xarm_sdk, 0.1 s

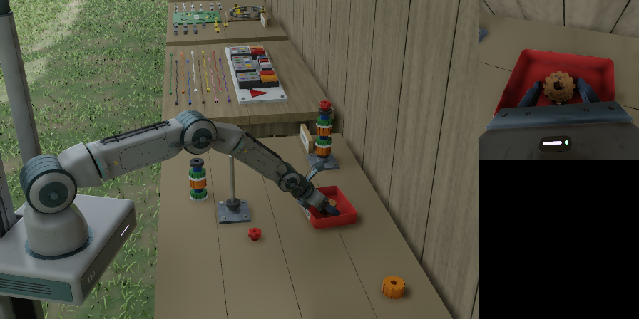R 678 542 20, 55 48 -69, 65 -76 -1, 72. Base. Camera 787 -1048 1006, -21 86 -46, 97 23 -3
arm.set_servo_cartesian([677.8, 541.9, 20.3, -179.4, -46.4, 40.4])
arm.set_gripper_position(555)
base.move(0.0, 0.0, 0.0)

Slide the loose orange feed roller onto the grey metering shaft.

arm.set_servo_cartesian([677.9, 542.1, 35.0, -179.5, -46.4, 40.4])
